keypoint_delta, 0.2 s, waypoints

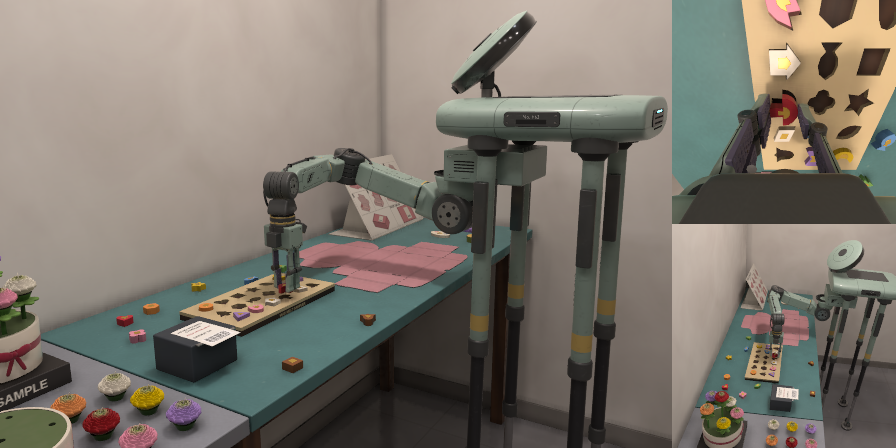R -138 468 1461, 0 100 0, -83 0 56, 35. Base. Camera 1331, 0 22 98, 100 2 0

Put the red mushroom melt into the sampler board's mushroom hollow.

R499506500495500502505500498 B500500500
